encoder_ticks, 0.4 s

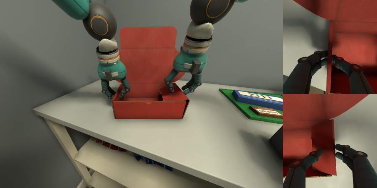R joints 114 49 -117 103 -99 50 -8, 522 -143 916, 34 -4 -94, -1 -100 4, 32, tips 0 -28 146, 12 21 147, -12 22 146. L joints 117 36 -127 93 -83 39 -15, 532 94 883, 28 0 -96, -2 -100 0, 3, tips 0 10 144, 12 -10 146, -12 -10 146. Torso joints 482. Base. Head 0 28. Camera 199 0 1066, 88 0 -47, 0 -100 0
3341,2606,720,3225,927,2619,1952,32,0,-28,146,12,21,147,-12,22,146,3384,2454,607,3105,1104,2493,1881,3,0,10,144,12,-10,146,-12,-10,146,482,0,0,2048,2049,2366

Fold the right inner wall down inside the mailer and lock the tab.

3350,2611,726,3226,941,2628,1941,19,0,-23,146,12,21,146,-12,21,146,3378,2451,605,3103,1102,2488,1883,0,0,-19,126,12,17,131,-12,14,133,482,0,0,2048,2049,2366
